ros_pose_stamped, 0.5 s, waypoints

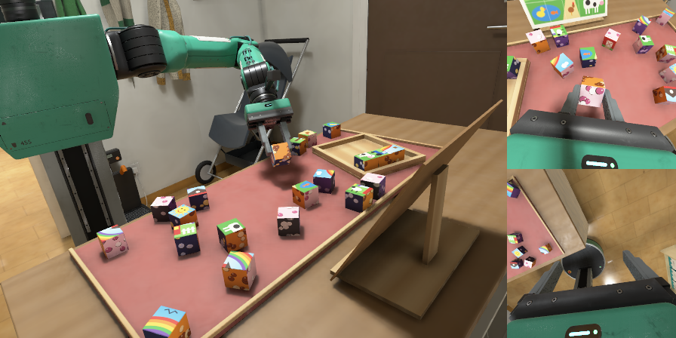R 514 -199 330, 0 0 -100, 0 -100 0, 110. L 415 449 94, 70 -18 -69, -26 -97 -1, 39. Base. Camera 1077 73 385, -83 38 -41, 46 88 -11
right_pose: {position: {x: 0.5144, y: -0.1991, z: 0.3304}, orientation: {x: 1.000, y: 0.000, z: -0.001, w: 0.001}}
right_gripper: {position: 0.1100}
left_pose: {position: {x: 0.4153, y: 0.4485, z: 0.0939}, orientation: {x: 0.911, y: -0.123, z: 0.392, w: 0.049}}
left_gripper: {position: 0.0392}
base: {forward: 0.0000, left: 0.0000, turn_left: 0.000}

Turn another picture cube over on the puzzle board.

right_pose: {position: {x: 0.5147, y: -0.1987, z: 0.3303}, orientation: {x: 1.000, y: 0.000, z: -0.001, w: 0.000}}
left_pose: {position: {x: 0.4030, y: 0.4512, z: 0.0415}, orientation: {x: 0.910, y: -0.124, z: 0.394, w: 0.048}}
left_gripper: {position: 0.0382}
base: {forward: 0.0000, left: 0.0000, turn_left: 0.001}
